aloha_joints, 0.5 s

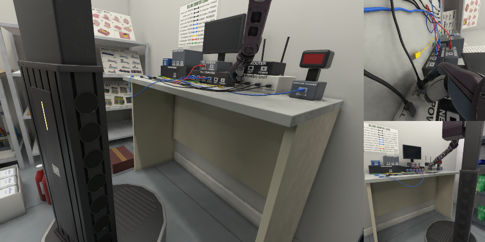R joints 40 67 -81 78 -4 10 18, 491 -360 888, 59 -23 -77, 36 93 -1, 4, tips 15 29 104, 14 53 105, 6 37 53, -9 36 47, -18 35 43. Torso joints 813. Base. Camera -336 -568 939, 81 50 -31, 54 -84 6
[0.690, 1.163, -1.422, 1.367, -0.074, 0.182, 0.317, 0.05, 0.015, 0.029, 0.104, 0.014, 0.053, 0.105, 0.006, 0.037, 0.053, -0.009, 0.036, 0.047, -0.018, 0.035, 0.043, 0.813, 0.000, 0.000, 0.000]

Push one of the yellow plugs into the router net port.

[0.687, 1.193, -1.421, 1.424, -0.074, 0.156, 0.317, 0.11, 0.014, 0.024, 0.104, 0.013, 0.055, 0.105, 0.006, 0.037, 0.057, -0.009, 0.036, 0.049, -0.018, 0.034, 0.045, 0.814, 0.000, 0.000, 0.000]
